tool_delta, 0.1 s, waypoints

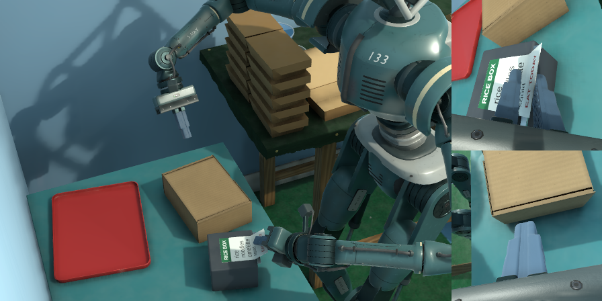R -156 1214 1539, 27 80 -54, -89 -1 -46, 0. L 35 1253 1168, -58 53 62, 70 71 6, 14. Base. Camera 1349, -3 64 77, 100 4 0

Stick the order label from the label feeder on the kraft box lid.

R500500500500500500500 L501496498499501501500 B500500500
